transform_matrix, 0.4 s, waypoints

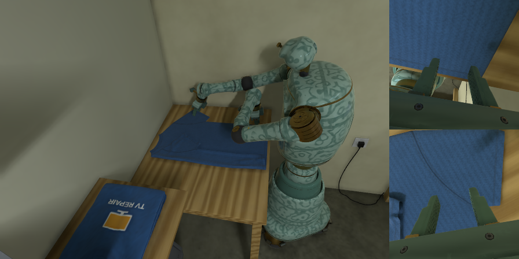R 667 -173 99, 37 -12 -92, -31 -95 0, 46. L 271 -121 70, -15 1 -99, 0 -100 -1, 45. Base. Camera 238 1051 1042, 27 -72 -64, -96 -25 -12
right matrix: 0.875 -0.313 0.369 0.667 -0.287 -0.950 -0.124 -0.173 0.389 0.002 -0.921 0.099; gripper: 0.046
left matrix: 0.988 0.003 -0.153 0.271 0.004 -1.000 0.008 -0.121 -0.153 -0.008 -0.988 0.070; gripper: 0.045
base: 0.000 0.000 0.000

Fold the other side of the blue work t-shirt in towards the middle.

right matrix: 0.802 -0.460 0.382 0.695 -0.415 -0.888 -0.198 -0.248 0.431 0.000 -0.903 0.049
left matrix: 0.994 0.003 -0.108 0.256 0.004 -1.000 0.010 -0.155 -0.108 -0.010 -0.994 0.046
